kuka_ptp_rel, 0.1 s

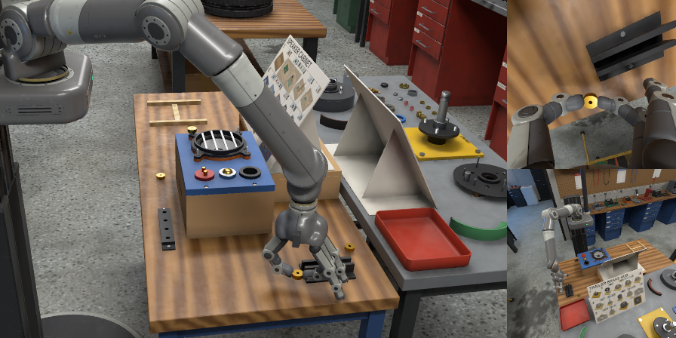R joints 43 71 19 75 -41 43 0, 617 -328 834, 3 -1 -100, 91 -41 3, 19, tips 0 -24 157, 30 98 176, 0 19 159, -30 98 176. Torso joints 917. Base. Camera 293 -1406 1694, 17 87 -47, 99 -17 5

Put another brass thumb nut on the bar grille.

PTP_REL {A1 0.10, A2 -0.90, A3 0.11, A4 0.55, A5 0.14, A6 0.41, A7 -0.20}
GRIP(4.6)
